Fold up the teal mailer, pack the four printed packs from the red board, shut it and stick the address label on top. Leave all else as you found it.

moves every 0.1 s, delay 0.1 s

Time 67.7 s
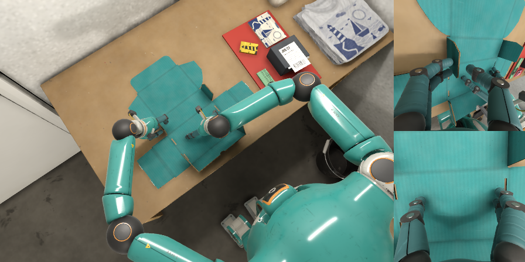C575 R507773325481594529578496563126t500425646i512574647m488574647e585708339 L468760320536588531567453557024t500521645i512480646m488480647e455692230

Rt500508502
Rm500473506
Rt500507502 L499502502499500501500t500495500i500505500m500505500
L499503503497500504500
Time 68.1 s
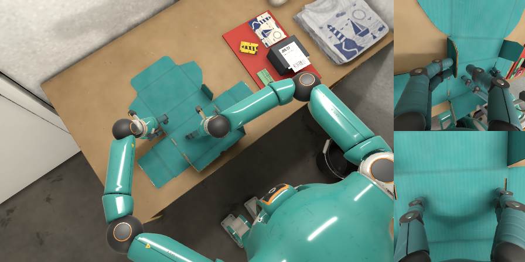C575 R507773325481594529578496563126t500425645i512574647m488574647e585708339 L468760320536588530567453557024t500521645i512480646m488480647e455692230

L499504504494500506500m500505500
L499505505492501509500t500495500i500505500m500505500
L498506506490501512500t500495500i500505500m500505500
L498507507489500514500m500505500
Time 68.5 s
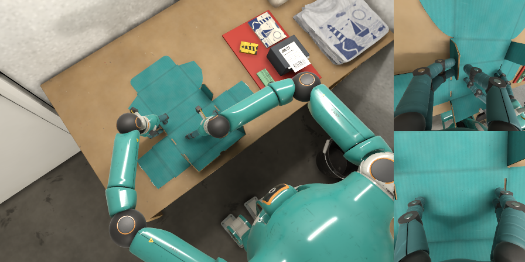C575 R507773325481594529578496563126t500425645i512574647m488573647e585708339 L467761321528593523572464560014t500516645i512485646m488485647e458690235

Rt500508503m500474506 L498507507489500514500t500495500i500505500m500505500
L498506506490500512500t500495500i500505500m500506500
L498506505491500510500i500505500m500506500
L498505504493500508500t500495500i500505500m500505500
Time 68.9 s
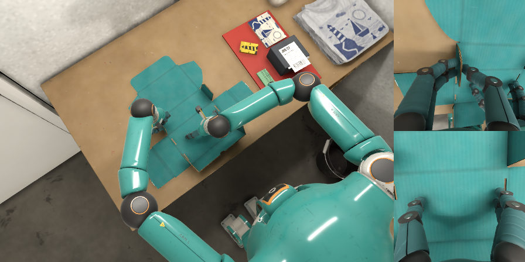C575 R507773325481594529578496563126t500425645i512574647m488573647e585708339 L466764323507600506577491564002t500510645i512491647m488491647e467687249

L499504503495500506500t500496498i500503499m500503498
L498504502t500490495i500507497m500507496
L498504502t500484491i500511494m500512493
Rm500475505 Lt500484491i500512494m500513494
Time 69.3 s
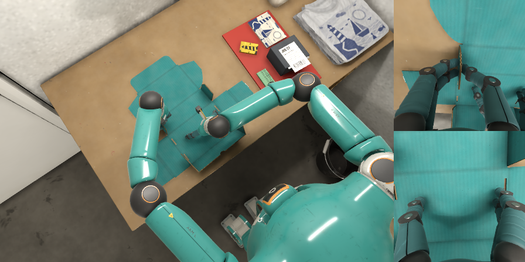C575 R507773325481594529578496563126t500424645i512574647m488573647e585708339 L466764324500600500577500564000t500509645i512493647m488492647e470687252

Lt500484492i500512494m500513494
hold
Rm500475506
L499502501
R501516499 L501500499502500502500
R501518499t500509504 L504497495505500503500e489485487
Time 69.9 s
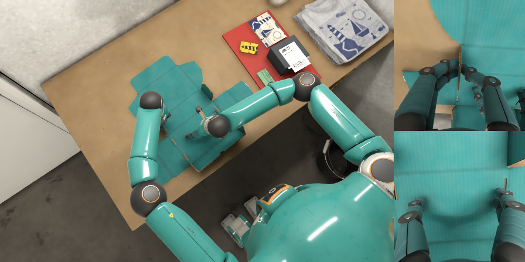C575 R507773325481594529578496563126t500425645i512574647m488573646e585708339 L466764324500600500577501564000t500508645i512493646m488493646e470687252

L507494490506500504500
L510494487507500506500
R501518500m500475507 L512495485508500507500
L514497483508501506500
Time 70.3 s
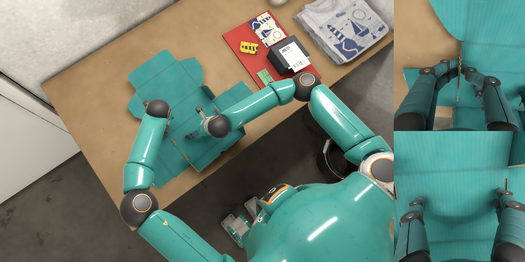C575 R507773325481594529578497563126t500425646i512574647m488574646e585708339 L468762320491599509577501564000t500508645i512493646m488493646e465679245

L516500482508501506500
Rt500507502 L516503482508500506500
L515507482508500506500
Rt500506502 L514510483508500506500
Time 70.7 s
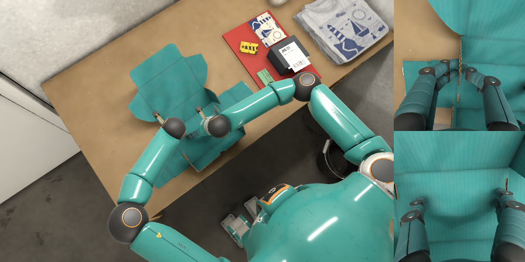C575 R506773325480594529577497563126t500426646i512574647m488574646e585708339 L474761314480595522577501564000t500508645i512494645m488493646e461673238

L514513483508500506500
Rt500506502 L513516485507501506500
L510517488506501505500i500510496
Rt500506502 L508517491505500504500
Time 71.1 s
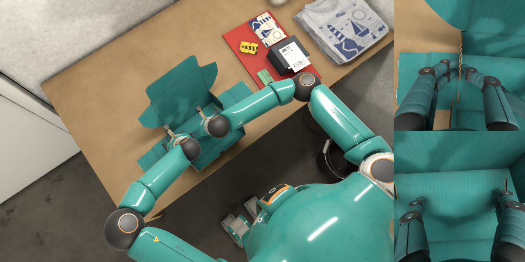C575 R507773325481594529578497563126t500425646i512574647m488574647e585708339 L480765307469588536577501564000t500508645i512494645m488493646e459675235

Rt500505502 L505517494
L502516497500500500500
L500512500
hold
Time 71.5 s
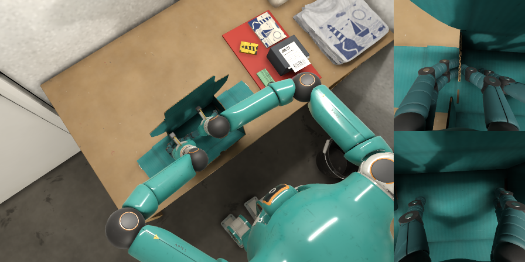C575 R507773325481594529578496563126t500425646i512574647m488574647e585708339 L482768305466585541577500564000t500507645i512493645m488493646e459678235

Li500513495
hold
R501515500t500506502
R502503500498500501500m500475506
R503488501
R504468502497499503500t500505502m500478505 L499510499
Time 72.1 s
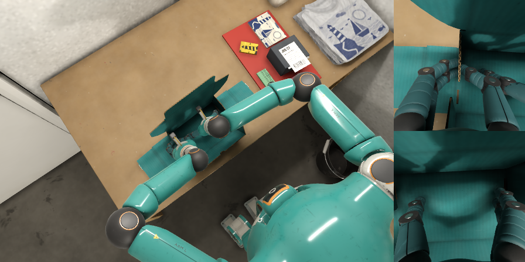C575 R507773325481594529578496563126t500427646i512574647m488571648e585707339 L482768305466585541577500564000t500507644i512493645m488493646e459678235

R508454505496499505500t500497499m500501500
R517452508494499505500t500495498m500518496
R523457511491501504500t500495498m500521494
R524470512486506501500m500516495
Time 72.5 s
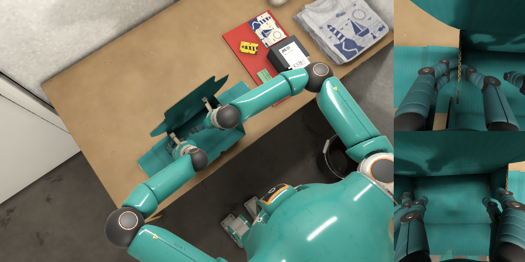C575 R511756327476594524577504564121t500428647i512574647m488558652e593699345 L482768305466585541577500564000t500507644i512493645m488493646e459678235

R522484512482512498500
R521495513478516495500
R521500513476519493500
R522503513474521492500
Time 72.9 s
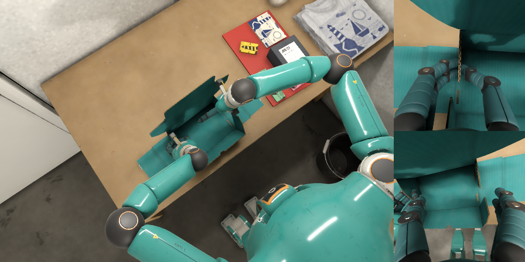C575 R522746331479598503586517548126t500425645i512574647m488573647e606696349 L482768305466585541577500564000t500507644i512493645m488493646e459678235

R523504514473522491500
R524504514472522491500e518507501
R525504513472522492500
R524506513473523493500
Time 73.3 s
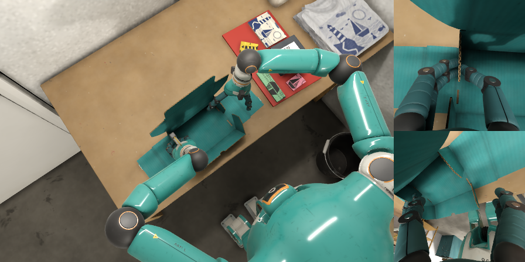C575 R532747336487594469598517510126t500425645i512574647m488573647e614699349 L482768305466585541577500564000t500507644i512493645m488493646e459678235

R523509512474525494500
R520512508478528497500
R516515505482531501500
R512518502487532504500
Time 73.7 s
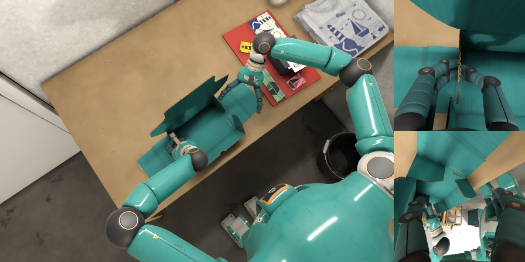C575 R542749340476578442594505467126t500425645i512574647m488573647e626704349 L482768305466585541577500564000t500507644i512493645m488493646e459678235

R509519500491531504500
R506517499494527504500
R504516498495524504500
R503513499496520504500
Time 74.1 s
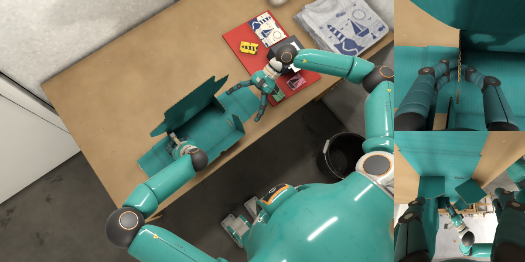C575 R546756340447568449570502429126t500425645i512574647m488574647e647709345 L482768305466585541577500564000t500507644i512493645m488493646e459678235

R503511499497516503500
R502509499497512502500
R501506500498508502500
R500503501499504501500
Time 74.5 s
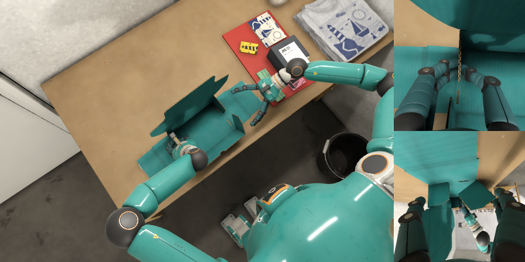C575 R547761340432563462549500413126t500425645i512574647m488574647e656709341 L482768305466585541577500564000t500507644i512493645m488493646e459678235

R500502501
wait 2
Rt500499500i500501500m500501500
Rt500494497i500506497m500506497
Rt500485491i500515492m500515492
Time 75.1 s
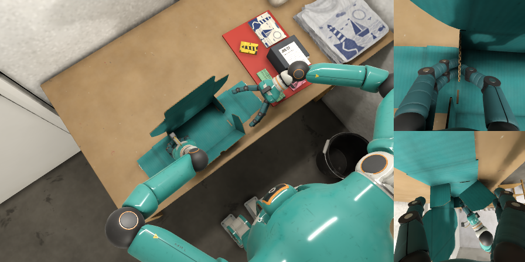C575 R547762340430562464546500411126t500424645i512574646m488574647e658709340 L482768305466585541577500564000t500507644i512493645m488493646e459678235

Rt500478484i500523486m500523486
Rt500479483i500523484m500523484
Ri500516488m500516488
Rt500493493
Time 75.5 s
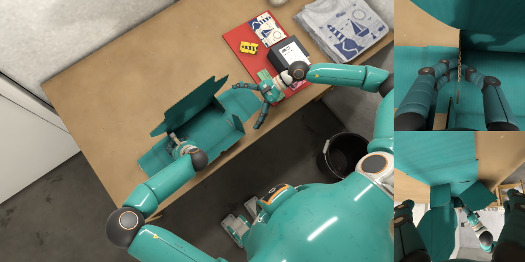C575 R547762340430562464546500411126t500405632i512594635m488594635e658709340 L482768305466585541577500564000t500507644i512493645m488493646e459678235

hold
hold
R490510494
R482518486499500501500
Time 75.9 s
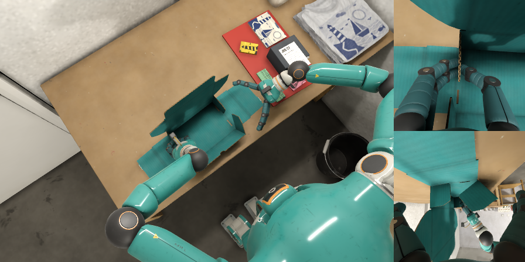C575 R547762340430562464546500411126t500399626i512600630m488601629e658709340 L482768305466585541577500564000t500507644i512493645m488493646e459678235

R477521482499500502500
R476519482499500502500
R478513486499500502500
R481506492499500502500
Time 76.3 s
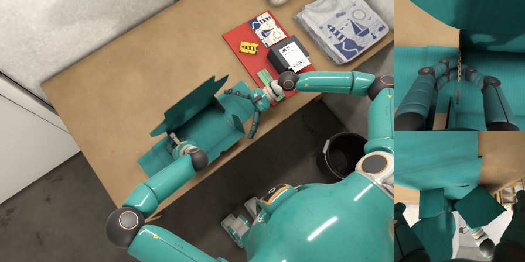C575 R537770331429559462547500411126t500399626i512600630m488601629e649718341 L482768305466585541577500564000t500507644i512493645m488493646e459678235

R484499502498499504500
R485496511496499506500m500501499
R486496515496498507500
R486496514496497507500
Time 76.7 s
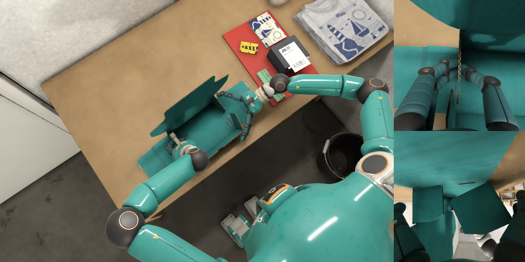C575 R531769332426554460548500412126t500399626i512600630m488602629e646723340 L482768305466585541577500564000t500507644i512493645m488493646e459678235

R487498507497493505500
R487499499498489503500m500502499
R489499496499489502500
R492500496499491501500
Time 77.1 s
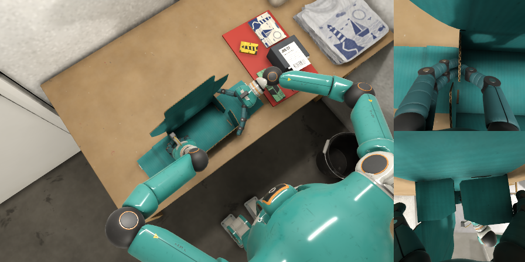C575 R526768334427545449557500418126t500399626i512600630m488603628e637728339 L482768305466585541577500564000t500507644i512493645m488493646e459678235

R495501498499495500500
Rm500497503
Rm500496503
Rm500495504
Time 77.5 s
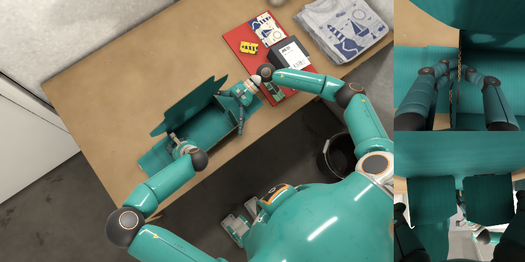C575 R524768333431544442564500424126t500399626i512600630m488606626e632730340 L482768305466585541577500564000t500507644i512493645m488493646e459678235

Rt500504504i500495503m500496503
Rt500512510i500487508m500498501
R499500501i500487508
R499500502500502499500t500511509i500488508m500501500
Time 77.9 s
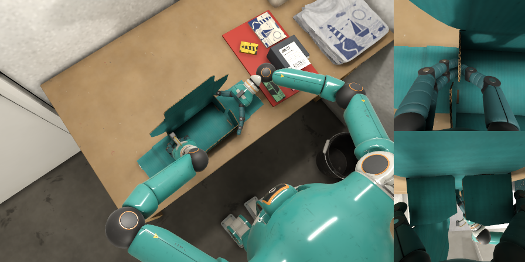C575 R524767333431544442564500424126t500402629i512596633m488602629e632730340 L482768305466585541577500564000t500507644i512493645m488493646e459678235

R500499502500503499500t500504504i500499501m500499501
Rt500500499i500497502m500494505
R500500501500502500500i500496502m500495504
Rt500502501i500492504m500494503
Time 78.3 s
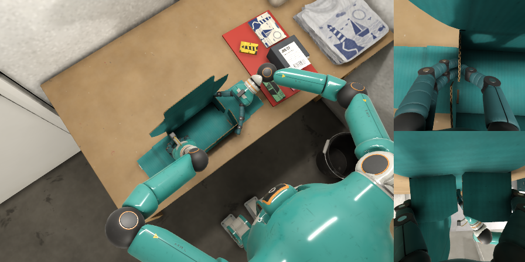C575 R524767334430544444563500422126t500410636i512590637m488600630e633729340 L482768305466585541577500564000t500507644i512492645m488493646e459678235

R499500502t500503503m500494503
hold
R499500502
R499501502500501500500t500503501i500495503m500498501
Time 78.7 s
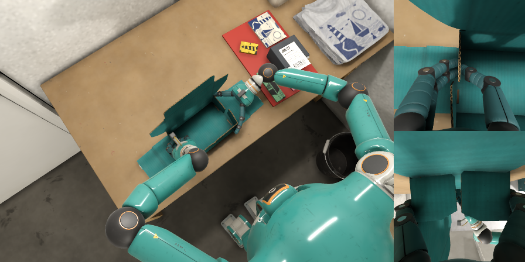C575 R524767334430544444562500422126t500411637i512586639m488593634e634729340 L482768305466585541577500564000t500507644i512493645m488493646e459678235

R499503501t500503502i500494504
R499504501
R498504501
Rt500502501
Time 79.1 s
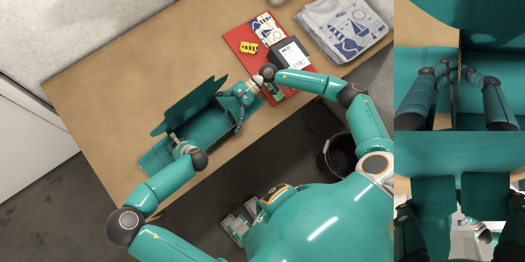C575 R525767334429544445562500421126t500412637i512586639m488592635e634729339 L482768305466585541577500564000t500507644i512493645m488493646e459678235

Ri500493504
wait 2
L499501501500500500500
hold
Ri500492504
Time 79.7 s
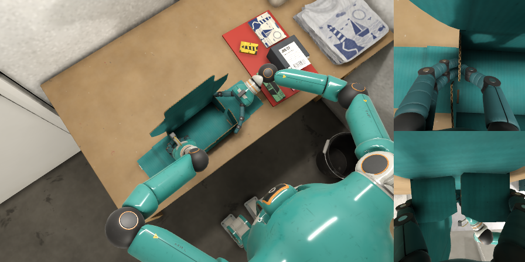C575 R524768334429544444562499421126t500413637i512586639m488592635e634729339 L482768305466585541577500564000t500507645i512492646m488493646e459678235

hold
hold
Rt500501501i500494503m500499501 L500500500500500500500
hold
hold
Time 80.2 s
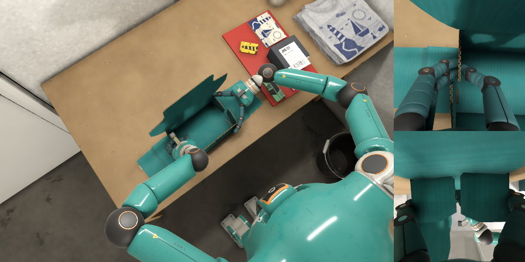C575 R524768334429544444562500421126t500412637i512585639m488592635e634729340 L481768305466584541577500564000t500507645i512492646m488493646e459678235

hold
L500502500t500488494i500510496m500510496
L500507499499501499500t500496498i500504499m500503499
L500511498498501498500t500501500i500499500m500499500
Rt500503501m500498501 L500510498t500502500i500498500m500498500
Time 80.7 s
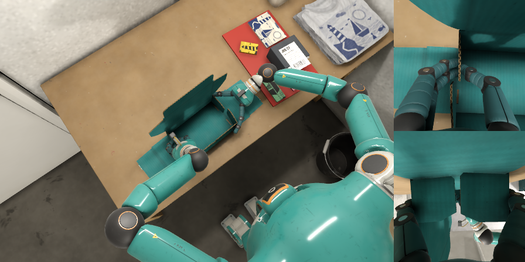C575 R524768334429544445562500421126t500412637i512585640m488592635e634729339 L481768305466585541577500564000t500508645i512492646m488493647e458679235

Lt500503500i500497500m500497500
L500503500499500500500t500504500i500496500m500496500
Lt500513500i500488500m500487500
Rt500503502i500494504m500498501 Lt500520500i500480500m500480500
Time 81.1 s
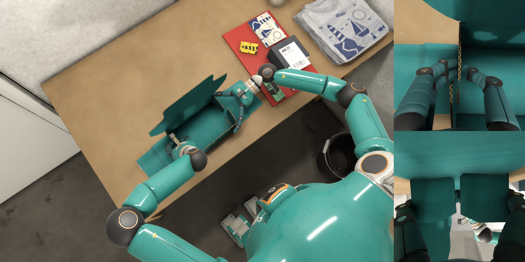C575 R524768334429544444562500421126t500413637i512585640m488591636e634729340 L482771305467586540577500564005t500511645i512489646m488490647e458680235

Rt500504503i500493504 Lt500526500i500474500m500474500
Rt500505503i500492504m500498502 Lt500525500i500475500m500475500
R500502500t500506503i500491504m500498501
Rm500497502 Lt500509500i500491500
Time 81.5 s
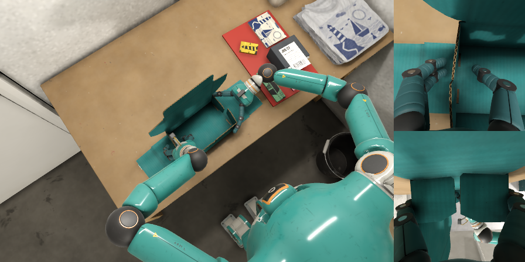C575 R524768334429544445562500421126t500413638i512585640m488590636e634729340 L482771305467586539577500564054t500536645i512465647m488466647e459680235

Rt500506503i500492504m500496502
Rt500507504i500491505
hold
Rt500508505i500489505m500496502
hold
Rt500510506i500487506m500495503
Rt500512506i500487506m500495503 L500498500
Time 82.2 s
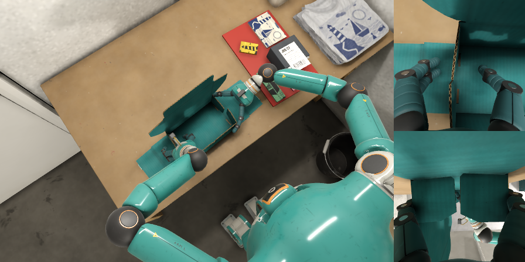C575 R524768334429544445561500421126t500413638i512583641m488588637e634729340 L482771305467586539577500564072t500545645i512456647m488456647e459680235

Rt500513506i500486506m500494503 L502486497
Rt500514506i500485506 L505473493499500499500
Rt500514507i500484507m500493504 L505467489499500498500
Rt500515507i500483507 L502467487499501496500e496473480
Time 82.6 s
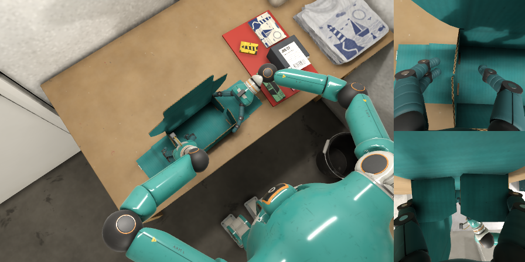C575 R524768335429544445561500421126t500415639i512583641m488587637e634729340 L483763303468586539577500564072t500545645i512456647m488456647e458676233

L493475484498502491500
Rt500517507i500482507m500492504 L483484481497503486500
Rt500518507m500491504 L474491475496505481500
Rt500519508i500481508m500490505 L469495471496506477500
